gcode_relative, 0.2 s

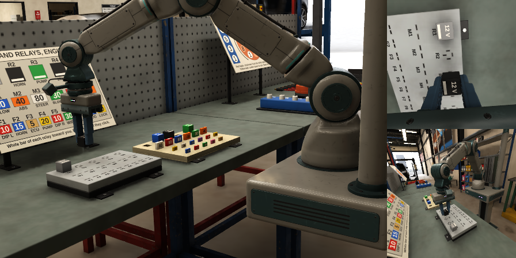R 634 259 957, 0 -1 -100, 100 -2 0, 27. Base. Camera -342 1062 1247, 59 -78 -22, -80 -60 -4

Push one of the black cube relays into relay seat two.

G91 G1 X-3.0 Y18.8 Z-13.4 A0.0 B0.0 C0.0 S17.2
